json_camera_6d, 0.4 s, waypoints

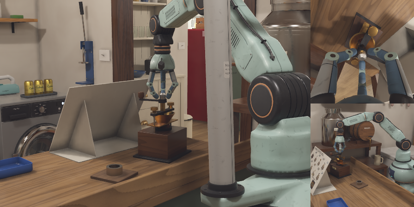R 27 -33 1569, 1 98 17, -83 -9 55, 32, tips 0 -24 147, 21 11 146, -21 12 146. Base. Camera 457, -1 -99 -17
{"arm": {"position": [0.027, -0.033, 1.569], "rotation": [-0.553, 0.148, -0.820, -0.833, -0.090, 0.546], "gripper": 0.032, "thumb": [0.000, -0.024, 0.147], "index": [0.021, 0.011, 0.146], "middle": [-0.021, 0.012, 0.146]}, "base": [0.000, 0.000, 0.000]}

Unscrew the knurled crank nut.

{"arm": {"position": [0.027, -0.033, 1.568], "rotation": [-0.997, 0.020, -0.074, -0.076, -0.170, 0.982], "gripper": 0.032, "thumb": [0.000, -0.023, 0.147], "index": [0.021, 0.011, 0.146], "middle": [-0.021, 0.012, 0.146]}, "base": [0.000, 0.000, 0.000]}
